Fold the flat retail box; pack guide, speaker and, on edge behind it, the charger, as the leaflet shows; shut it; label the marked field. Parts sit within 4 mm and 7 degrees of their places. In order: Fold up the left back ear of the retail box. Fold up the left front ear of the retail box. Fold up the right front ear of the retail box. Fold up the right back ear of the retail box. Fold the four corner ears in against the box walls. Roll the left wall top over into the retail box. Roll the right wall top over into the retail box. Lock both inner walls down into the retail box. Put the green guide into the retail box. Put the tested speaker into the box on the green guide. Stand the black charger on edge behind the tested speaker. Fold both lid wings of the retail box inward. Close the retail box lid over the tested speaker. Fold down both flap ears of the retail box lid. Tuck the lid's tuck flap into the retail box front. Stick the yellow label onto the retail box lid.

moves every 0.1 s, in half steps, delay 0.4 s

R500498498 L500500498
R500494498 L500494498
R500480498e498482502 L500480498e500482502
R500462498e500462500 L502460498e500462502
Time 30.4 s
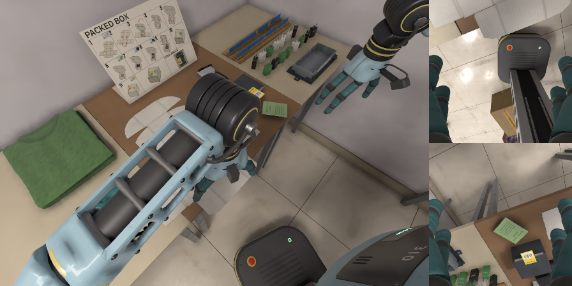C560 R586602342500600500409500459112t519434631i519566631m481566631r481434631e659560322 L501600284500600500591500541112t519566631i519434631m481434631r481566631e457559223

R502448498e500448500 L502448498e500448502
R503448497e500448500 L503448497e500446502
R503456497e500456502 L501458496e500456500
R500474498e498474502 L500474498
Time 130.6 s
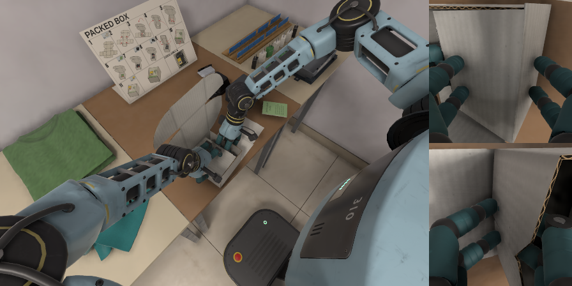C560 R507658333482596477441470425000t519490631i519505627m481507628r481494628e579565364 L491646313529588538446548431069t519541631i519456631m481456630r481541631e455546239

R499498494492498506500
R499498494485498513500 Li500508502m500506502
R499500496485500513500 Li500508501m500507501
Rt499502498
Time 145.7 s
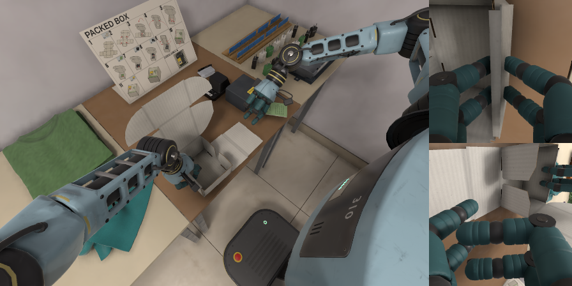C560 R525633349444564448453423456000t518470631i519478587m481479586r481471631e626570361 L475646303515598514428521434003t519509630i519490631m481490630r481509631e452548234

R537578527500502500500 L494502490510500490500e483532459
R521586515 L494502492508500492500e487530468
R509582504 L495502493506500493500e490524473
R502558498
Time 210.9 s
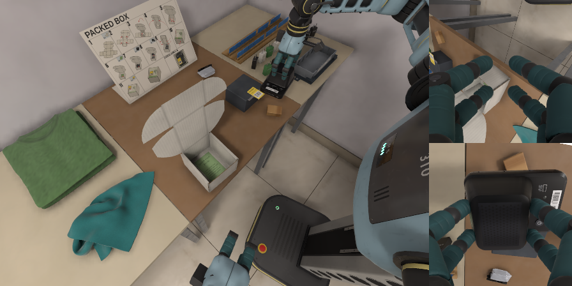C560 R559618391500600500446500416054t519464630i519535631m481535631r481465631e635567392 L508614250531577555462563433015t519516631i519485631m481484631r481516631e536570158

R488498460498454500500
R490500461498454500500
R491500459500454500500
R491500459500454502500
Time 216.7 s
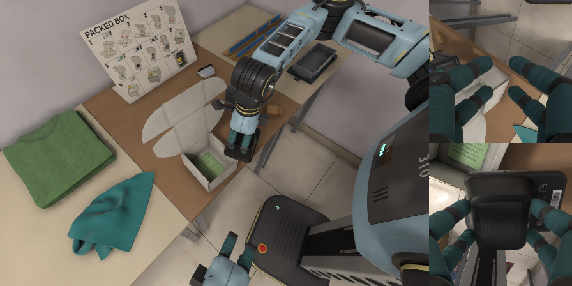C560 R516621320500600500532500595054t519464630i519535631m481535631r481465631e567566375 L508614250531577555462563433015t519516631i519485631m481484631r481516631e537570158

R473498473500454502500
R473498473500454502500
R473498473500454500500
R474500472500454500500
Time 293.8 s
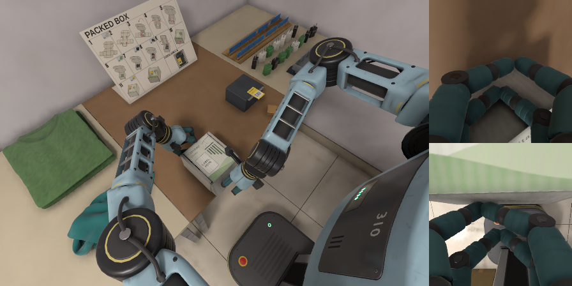C560 R513654299475596506572514568000t517479628i519489623m481505631r481494631e572584354 L474652334544586524575450543000t519520629i519508625m481495630r481505630e470583250

Rr500520489 Lt500505501r500499499
R493504511502506500500 Lt500498500i500502499m500508496r500493496
Rm500480489 Lt500491497i500511493m500515491r500486491
Lt500490497i500512493m500516491r500485491
Lt500494498m500515491
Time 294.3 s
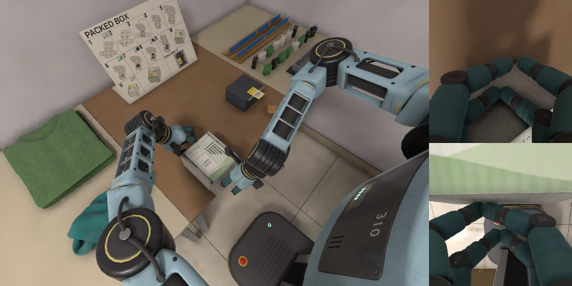C560 R512654299475596506572514568000t516479628i519489623m481505631r481495631e572584354 L474652334544586524575450543007t519525631i519502628m481493630r481506630e470583250

Lt500501500i500500501m500507496r500493496
Lt500507501i500492504m500499500r500501500
Lt500506502i500492504
Lt500503501i500495502m500501499r500499499
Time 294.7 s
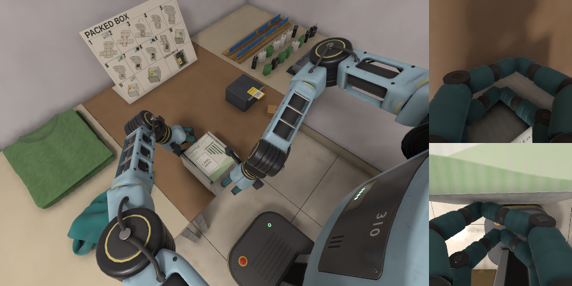C560 R512654299474596507572515568000t516479628i519489623m481505631r481495631e572584354 L474652334544586524575449543000t519520629i519508625m481494629r481506629e470583250

R493504511 Lt500495499i500505497m500509495r500492495
Lt500490497i500513493m500515491r500486492
Lm500514492
Li500507496
Lt500501500i500499500m500506497r500494497
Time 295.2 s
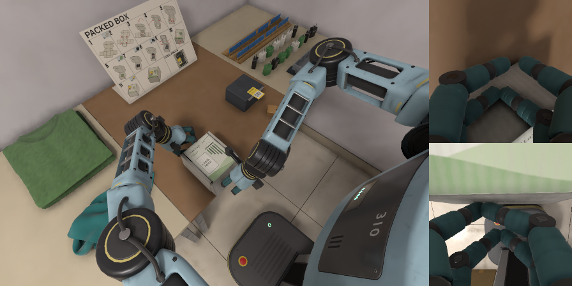C560 R512654299474596507572515568000t516479628i519489623m481505631r481495631e572584354 L474652334544586524575449543005t519524630i519503628m481493629r481506628e470583250

Lt500506502i500492504m500498501r500502501
Lt500506502
Lt500503501i500495503m500501500r500499500
Lt500496499i500505497m500509496r500492496
Lt500490497i500512492m500515491r500486492
Lm500514492
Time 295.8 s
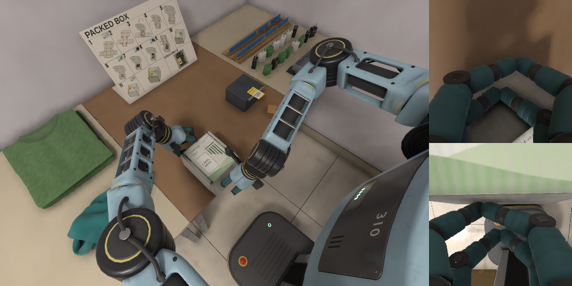C560 R512654299474596507572515568000t516479628i519489623m481505631r481495631e572584354 L474652334544586524575449543002t519523630i519505627m481493628r481506628e470583250

Li500507496r500488493
Lt500501500i500500501m500506497r500494497
Lt500507502i500492505m500498502r500501502
Lm500498501r500501501
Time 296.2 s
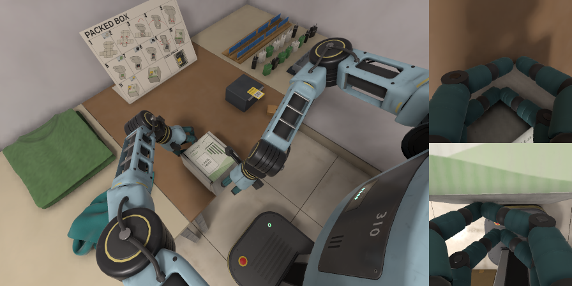C560 R512654299474596507572515568000t516479628i519489623m481505631r481495631e572584354 L474652334544586524575450543000t519520629i519508625m481495628r481506628e470583250

R496504509 L505504497t500503501i500496502m500501500r500499500
R509504498500504500500 L495504505t500495498i500506496m500510495r500492495
R525500489498504502500 L480504514t500490497i500513492m500515491r500487492
R530492503486500507500r500521489 L460494503i500511493m500514492
R527478525474496515500 L443482479i500507496m500513493
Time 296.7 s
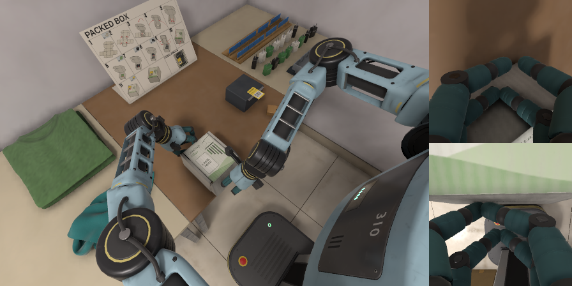C560 R512654299474596507572515568000t516479628i519489623m481505631r481495631e572584354 L474652334544586524575450543007t519525631i519502628m481492629r481506629e470583250

R518470549465492521500t500499502i500515508m500499500r500501500 L434472456t500501501i500498501m500505498r500495498
R514468558462492522500t500500502 L433470444t500500502i500487506m500490503r500511503
R509468561462490524500t500501502i500513507 L447472437503496495500r500511504
R508468563462490524500t500503501 L464476432508490490500t500498501
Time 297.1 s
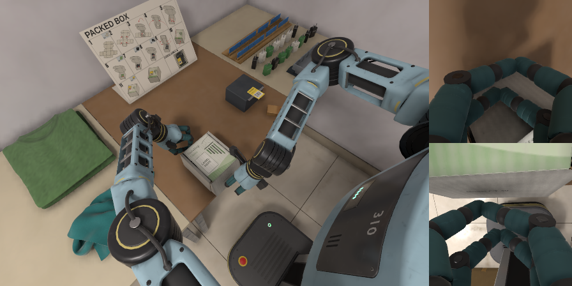C560 R516653299471596503572520567000t518479629i519490623m481505631r481495631e575585355 L469652336544586524575450542000t519520629i519508625m481494628r481505627e473584253

R508468563462492524500t500504500 L490482436512486482500t500497500
R507470559464492525500t500505500 L510488447515486481500t500496500m500498501r500501500
R503480540t500505500 L513494468509490486500t500496501m500495501r500504500
Rt500505500 Lt500496501r500503500
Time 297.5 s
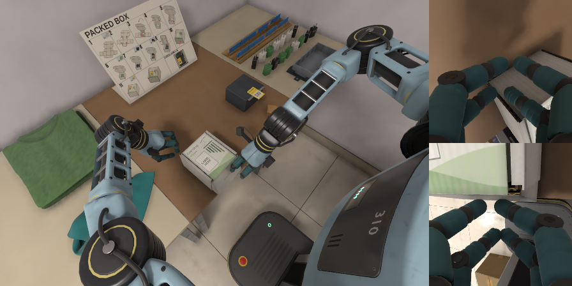C560 R518647310458588476563547563007t518480631i519503631m481507632r481493632e604580362 L458646325545585527573447543006t519520631i519497630m481486630r481515631e464581242

R499498504t500505500 Lt500496500m500498500
Rt500505500 L502500498t500494500m500499500
Rt500505500 Lt500494500
Rt500505500 Lt500495500
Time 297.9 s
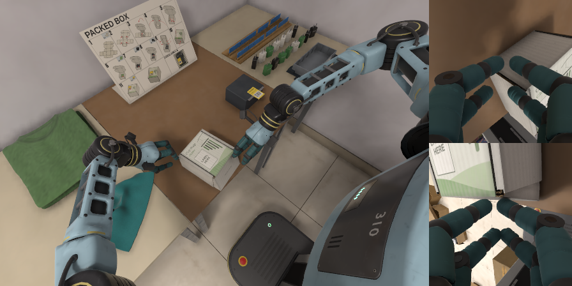C560 R519643318451578462555562556002t518486631i519504631m481507632r481493632e616578362 L459645318550579536566439544003t519515631i519496631m481482631r481517631e459582230

Rt500506500 Lt500494500
R502498502498500502500t500503498i500496498m500494497r500506497 L503498497t500495498i500506498m500506498r500495499
R501496506495500503500t500504498i500494497m500492497r500508497 L503498495502498498500t500493497i500511496m500511497r500491497
R503488523486498509500 L512498482508494492500t500497498i500507498m500506499r500495499
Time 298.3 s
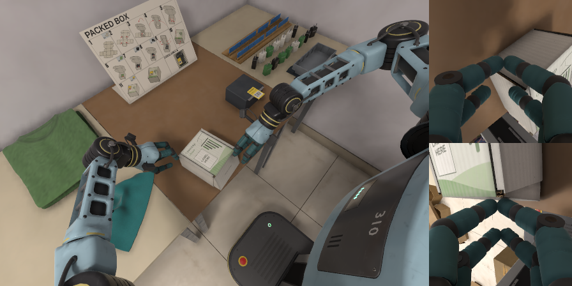C560 R519643318450578462555562556000t518491632i519504631m481507632r481493632e616578362 L459645318550579535565438544000t519509632i519495631m481481631r481517631e459583230

R505480542476494515500 L522496468514488485500m500503499r500497499
R497478559468492522500 L530496458517484479500t500497500i500501500m500498502r500502502
R483482566466492523500m500493497r500507497 L533494454517482477500i500500499m500501502r500500502
R464496560473494519500i500495498 L535496455518482475500i500500499r500499501
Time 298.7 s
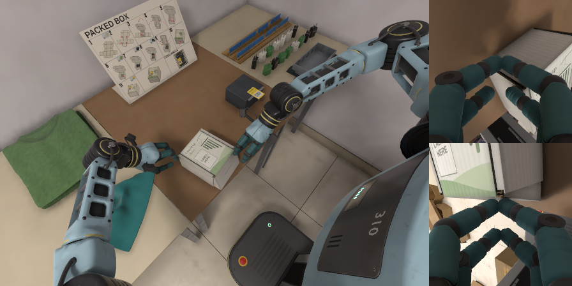C560 R519642319449576459553565554000t518492631i519504631m481506632r481494632e617578361 L460645318551578537564437544000t519507631i519495631m481489629r481511629e458583227

R446512547m500494497r500506497 L539498455518482475500i500501499m500504500r500497500
R435524535495500505500 L547498463515486481500m500505500r500496500
R433528526 L555500473509492488500i500503499m500505500r500496500
R451520518 L544500485m500505500r500496500
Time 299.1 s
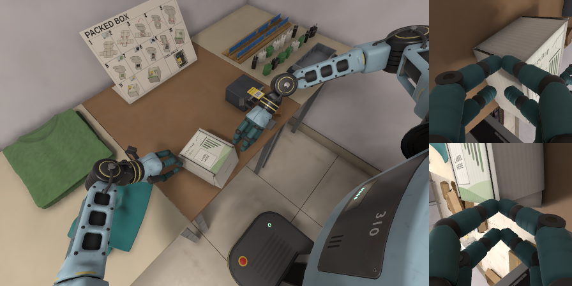C560 R516639330444560443542580543000t518492631i519504631m481506632r481494632e620582360 L465644311555566550551425543000t519507632i519493632m481489631r481512631e456586212

R474516508t500503499i500493498r500508497 L526502494501500496500t500498499r500496500
R489512504502502500500m500495498 Lt500496498i500508497m500505497r500496498
Ri500494497r500511496 Lt500492496i500515493m500512494r500488495
Rt500503498 Lt500488493i500521488m500519489r500482490
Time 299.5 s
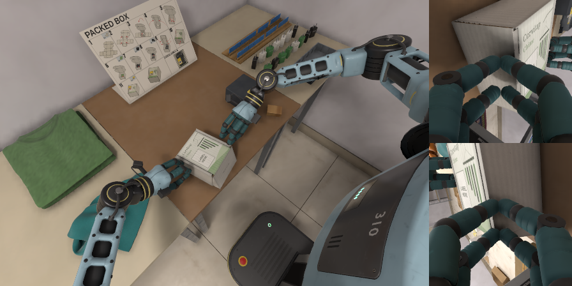C560 R506642335443557441540582540000t518492631i519505631m481504631r481491632e610587361 L473643306557558558541419541000t519505632i519493632m481493631r481508631e457588202

R495510497 Lt500493496i500515492m500512494r500489494
R490510492r500512496 L506500508t500499499i500506497m500503498r500498498
R485510484t500503499i500495498 L513500513i500505497
R480510479 L518500518
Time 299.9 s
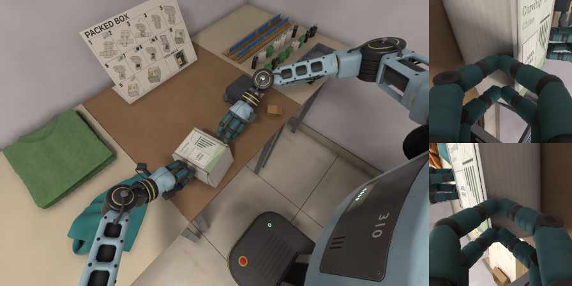C560 R505642336442556441540583540000t518492631i519504631m481503630r481489632e609587361 L475644305557557558540418541000t519504630i519493632m481495631r481506630e457588202

R477512476t500502499 L520502521t500499499i500512494m500508496r500492496
R479516477r500507499 L520504521t500497498i500520490m500515492r500485493
R478518479 L520506521t499496498i500524488m500518490r500484492
R500502502500500500500i500496498m500493498 L498502500500500500500
Rm500493498 Lt499500502i500518492m500513494r500492497
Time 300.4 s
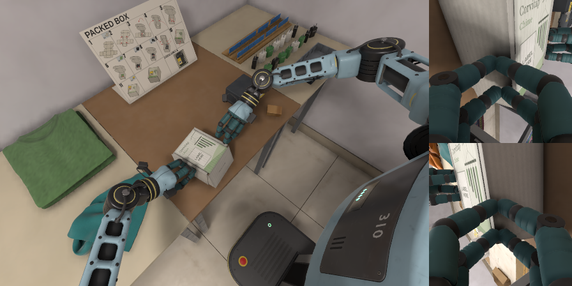C560 R503642335442556441539583540000t518491631i519504631m481506631r481494629e607587361 L476643307557558559540418541000t519499627i519489632m481495630r481507630e457588203

L498502498t499502503i500514495m500508497r500496499
Rr500505498 Lt500499501i500514495m500509496r500494498
Rm500494497 Lt500498500i500516494m500511495r500492497
R498502500502498500500i500498498m500495497r500504498 L504498499500500500500t500499500i500515494m500510496r500493497
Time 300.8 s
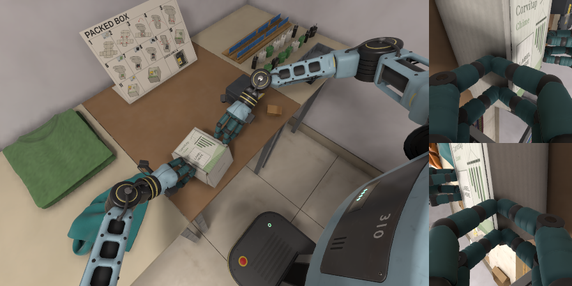C560 R503641335443556440540583540000t518491631i519504631m481507632r481495630e607588361 L475643307556558560540418542000t519499627i519490632m481494630r481505629e457588202

R493504513502490500500r500503498 L501494494500492500500t500503501i500509496m500504498r500498499
R486504524502482498500i500496498m500494497r500504498 L500492490500484498500r500499499
R481504531504476499500 L497490485500478498500i500508496
R474506533504478499500 L490496492500480498500m500504498
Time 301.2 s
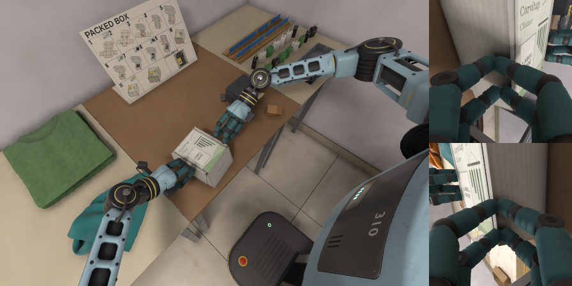C560 R503641335443556440539583540000t518491631i519504631m481507632r481495630e607587361 L475643307556558560540418542000t519500628i519490633m481494631r481506630e457588202

R462510534i500498498m500496498r500504498 L471504510
R455512527 L464512525500494500500
R462512514 L475512529i500506497
R474506498i500497499m500496498 L493508523t500501500
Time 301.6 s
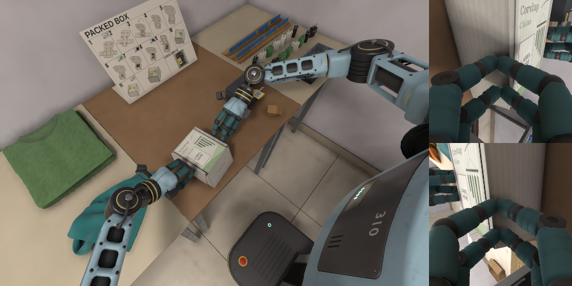C560 R500642340450557435535582545000t518491631i519504630m481506631r481493630e599589360 L475642305550557565535418545000t519503629i519491632m481494631r481507630e458586197

R487502487 L508502518
R490498481 L513498515
R490500479t500502499i500495498m500494498r500506498 L514500518
R489500477t500506497i500487493m500486493r500512494 L516500520t500497499i500511495m500510496r500495499
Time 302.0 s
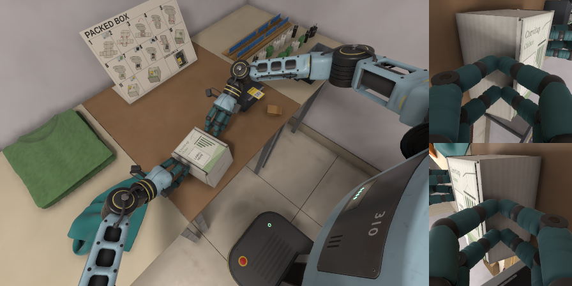C560 R493645344453558433533582547000t518492631i519505630m481506631r481494630e589591358 L469644309548557567533418547000t519503629i519491632m481494631r481507630e457588201

R489502477t500509496i500480489m500479489r500517492 L518502520t500493498i500519490m500518491r500490496
R489504477i500479489m500478488 Lt500493497i500523488m500521489r500489495
Rm500477488 L514506518t500494498
Ri500478489 Lt500498501i500519492m500516492r500497500
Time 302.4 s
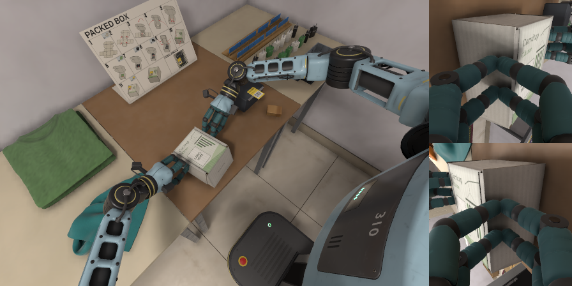C560 R492644342452558434534581547000t518495629i519507631m481508631r481497628e589591358 L470644311547557567533418547000t519501627i519490632m481492631r481503627e457588203

Lt500501502i500513495m500511495r500502502
Lt500501503r500502503
Ri500477488m500475487
R493508486t500506498i500476488r500513494 L512508511i500515494
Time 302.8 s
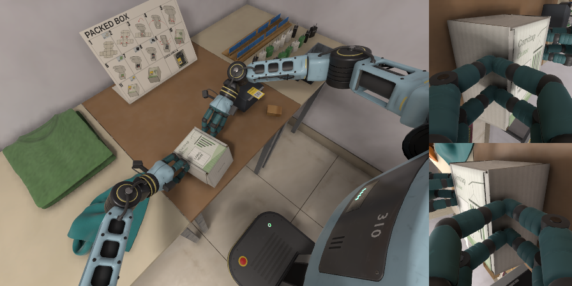C560 R491644342452558434534581547000t518499627i519508631m481510632r481501627e588591358 L471643312547557567533418547000t519498626i519489632m481491632r481499625e457588203

R499508494 L505508503i500516494r500502502
R503508497 L504508501
R498506489 L508506508t500501501i500517494m500513495r500500502
R494504482m500475487 L513504513t500499500i500518492m500514494r500498500
R490502479 L517502516i500519491m500515493r500496499
R490502479 L516502518t500498500i500520491m500517492r500496499
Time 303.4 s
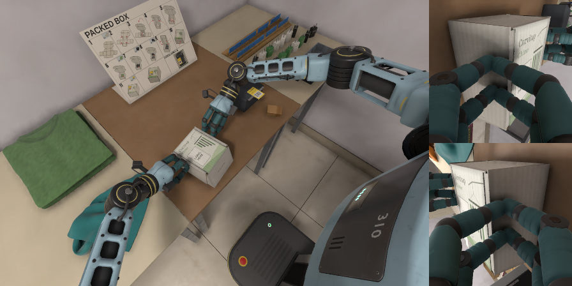C560 R491644342452558434534582547000t518498628i519507632m481509633r481500628e589591358 L470644312547557567533418547000t519498628i519488633m481491632r481501626e457589203

Lt500501502i500516494m500512495r500501502
R493504484t500503500i500478490m500477489r500510496 L514504511t500502502
R500504492t500499502i500484494m500483493r500504500 L507504504
R506504501t500498502i500485494m500484493r500503500 L501504494
